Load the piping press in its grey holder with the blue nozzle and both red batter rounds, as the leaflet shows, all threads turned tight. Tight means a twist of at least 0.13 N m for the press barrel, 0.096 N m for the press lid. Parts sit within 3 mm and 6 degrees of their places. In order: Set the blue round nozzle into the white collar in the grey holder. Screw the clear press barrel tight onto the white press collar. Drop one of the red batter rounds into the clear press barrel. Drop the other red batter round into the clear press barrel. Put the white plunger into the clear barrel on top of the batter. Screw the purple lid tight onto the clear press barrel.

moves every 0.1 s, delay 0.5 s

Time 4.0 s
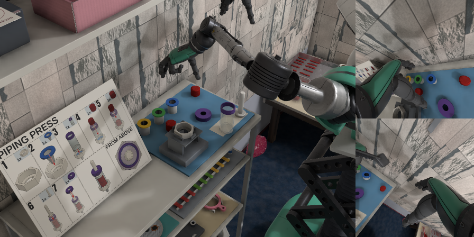C541 R557684594500600500418501558096t515488623i521606624m504606625r487607622l472604602e642666628 L509718556500600500598500481096t515512623i523394624m506394625r490460566l479461560e563658470

R525499534 L489540507t500495500m500505500
R523500530 L490536506500500501500t500495500i500504500r500500499
R519500525 L492529505t500498500i500501500m500502500
R513499517 L494520503
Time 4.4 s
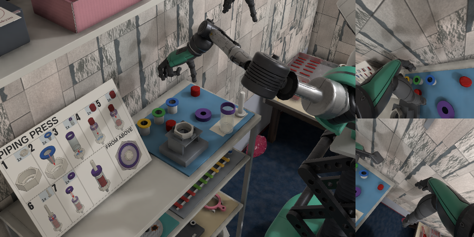C541 R562684601500600500418500558096t515488623i521606624m504606625r487607622l472604602e649668635 L507725557500600500598500481081t515502624i524408626m506404625r490460566l479461560e560660473

R508499511 L496513501
R504499505 L497506500
hold
hold
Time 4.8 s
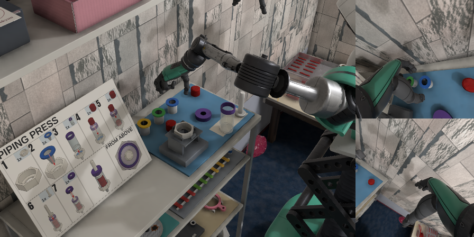C541 R572684615500600499418500558096t515488623i521606624m504606625r487607622l472604602e660671642 L502740560500600500598500480068t515494624i524412626m506411625r490460566l479461559e557665480

L501499500
hold
hold
hold
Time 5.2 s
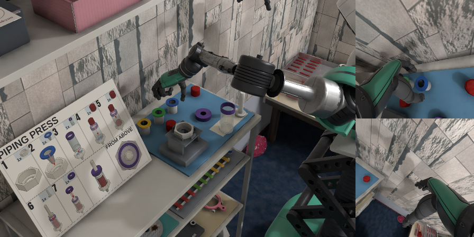C541 R575684619500600499418501558096t515488623i521606624m504606625r487607622l472604602e663671643 L501745561500600500598500480069t515495624i524411626m506411625r490460566l479461559e556666481

L503505502t500495500i500504500m500505500
L505510503
L505512503t500495500i500504500m500505500
L502511501t500495500i500505500m500505500
Lm500505500
Lt500496500i500505500m501505500
Lt500496500i500505500m501505500
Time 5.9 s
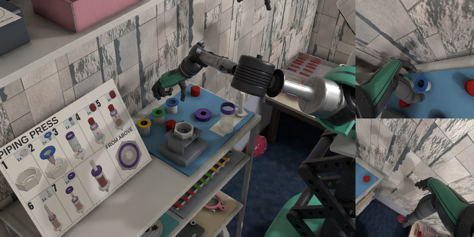C541 R575684619500600500418501558096t515488623i521606624m504606625r487607622l472604602e663671643 L501747561500600500598500480064t515493624i524414626m506413625r490460566l479461559e556667482

R501500500 L500500500t500496500i500505500m500505500
L500500500t500496500i500505500m500505500
Lt500496500i500505500m500505500
Lt500501500i500506500m500500499
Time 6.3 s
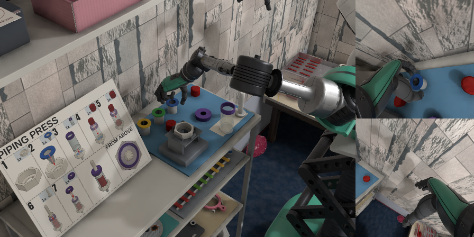C541 R575684619500600500418501558096t515488623i521606624m504606625r487607622l472604602e663671643 L502750562500600500598500480053t515487624i524419626m506420625r490460566l479461559e555668483

Lt500499500i500501500m500501500
Lt500494499i500502499m500503499r500500499l500500499
Lt500492499m500504499r500500497l500500497
Li499503499m500504499
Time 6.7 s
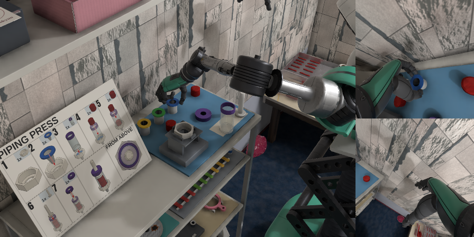C541 R575684619500600500418501558096t515488623i521606624m504606625r487607622l472604602e663671643 L502750562500600500598500480044t515484625i524426626m506425626r490460566l479461559e555668483

L500498500r500500497l501500497
L500490500m500504499r500500497
L500480500l501499498
L501473500i500504500r500499498l500499498e503495492
L501471497500499500500e501500489
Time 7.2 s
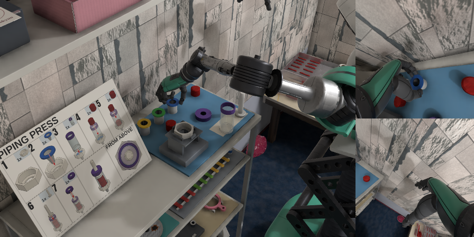C541 R575684619500600500418501558096t515488623i521606624m504606625r487607622l472604602e663671643 L502750562500600500598500480042t515483624i524426625m506425625r490460563l479461557e555668483

L503469487500498500500e503499480
L505469475500496500500t501493499r499499498l500499499e507495472
L508471463500495499500e510497463
L510475455500495499500e514497458
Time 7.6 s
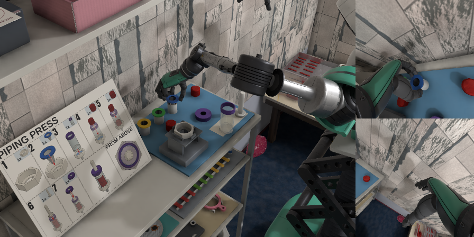C541 R575684619500600499418501558096t515488623i521606624m504606625r487607622l472604602e663672643 L502744562500600500598500480042t515483624i523426625m506425625r491460560l479460554e556666481

L511479450500494499500
L511483448499494500500
L511489447499494500500
L511493448499495499500
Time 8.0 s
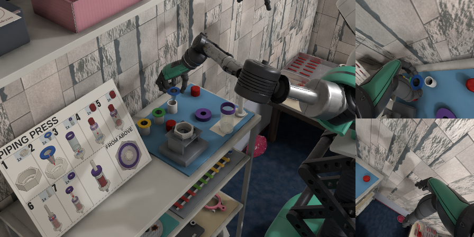C541 R575684619500600499418501558096t515488623i521606624m504606625r487607622l472604602e663672643 L504731552500600500599500486042t515483624i524427626m506425625r490459559l479459553e559665469

L510499452499495499500
L509503459499495499500
L507506470
L505506481499498499500
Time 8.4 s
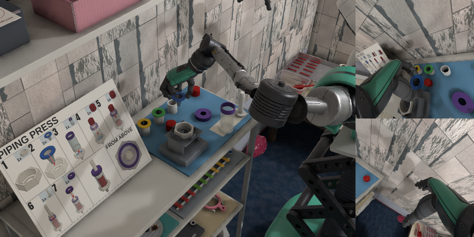C541 R575684619500600499418501558096t515488623i521606624m504606625r487607622l472604602e663672643 L509723531499600501600501494042t515483624i524427626m506425625r490459558l478459553e567669449

L502504491
hold
hold
hold
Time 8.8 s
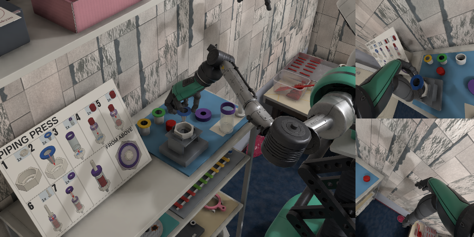C541 R575684619500600499418501558096t515488623i521606624m504606625r487607622l472604602e663672643 L512723513500600501600500500042t515483624i524427626m506425625r490459558l478459553e573686435

hold
L498507499
L495513499
L496518499
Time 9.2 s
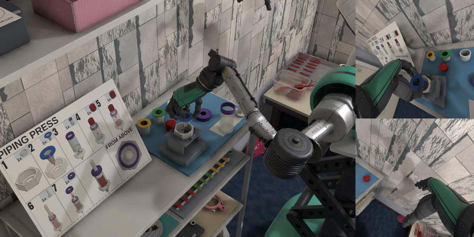C541 R575684619500600499418501558096t515488623i521606624m504606625r487607622l472604602e663672643 L513724511500600500600500501042t515483624i524427626m506425625r490459558l478459553e574689434

L499518500
L501515500
L500510500
L500505500
